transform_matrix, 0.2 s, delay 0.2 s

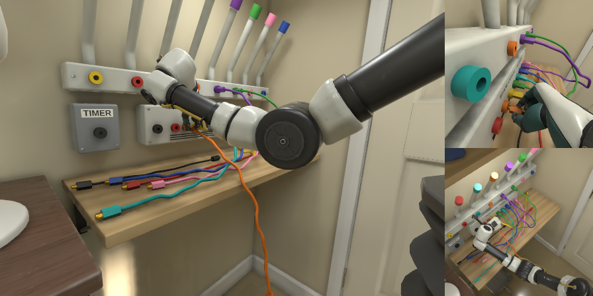R 627 -467 902, 46 -25 -85, -40 -91 5, 1, tips 16 40 123, 15 65 127, 7 45 62, -10 43 56, -22 42 51. Base. Camera 258 113 979, 40 -90 -20, -91 -41 3
matrix: 0.790 -0.402 0.462 0.627 -0.318 -0.914 -0.253 -0.467 0.524 0.053 -0.850 0.902; gripper: 0.001; thumb: 0.016 0.040 0.123; index: 0.015 0.065 0.127; middle: 0.007 0.045 0.062; ring: -0.010 0.043 0.056; little: -0.022 0.042 0.051
base: 0.000 0.000 0.000

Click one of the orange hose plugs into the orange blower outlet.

matrix: 0.799 -0.400 0.449 0.634 -0.320 -0.915 -0.246 -0.470 0.510 0.053 -0.859 0.905; gripper: 0.000; thumb: 0.025 0.077 0.101; index: 0.024 0.024 0.106; ring: -0.011 0.043 0.056; little: -0.021 0.042 0.051
